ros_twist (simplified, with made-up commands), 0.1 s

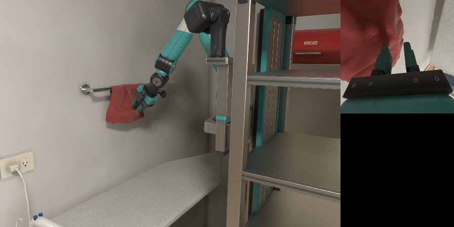R 644 1 1256, 70 0 -71, -71 1 -70, 27. Camera -213 966 1471, 56 -81 -19, -82 -57 0

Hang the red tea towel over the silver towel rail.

twist: {linear: {x: 0.002, y: -0.001, z: 0.008}, angular: {x: 0.00, y: 0.00, z: 0.00}}
gripper: {position: 0.030}
